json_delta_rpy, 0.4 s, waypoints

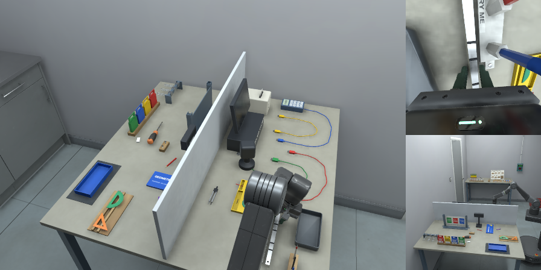R 670 99 19, -7 24 -97, -26 93 25, 26. Base. Camera -151 -155 1162, 62 46 -64, 57 -82 -4

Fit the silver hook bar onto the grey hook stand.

{"arm": {"position": {"x": 0.1, "y": 0.0, "z": 0.2}, "grip": 0.01}}
